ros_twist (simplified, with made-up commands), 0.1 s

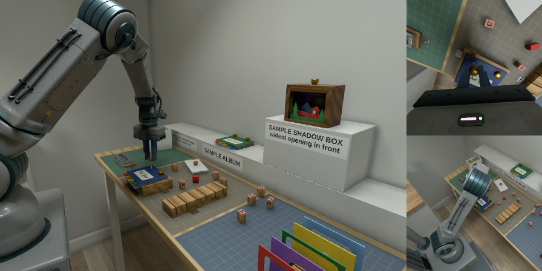R 471 242 93, -1 1 -100, 59 -81 -2, 20. Base. Camera 198 -605 408, 50 83 -26, 86 -52 -2

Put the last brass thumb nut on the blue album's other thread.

twist: {linear: {x: 0.006, y: 0.002, z: -0.043}, angular: {x: 0.00, y: 0.00, z: 0.37}}
gripper: {position: 0.000}
cmd_vel: {linear: {x: 0.000, y: 0.000}, angular: {z: 0.00}}
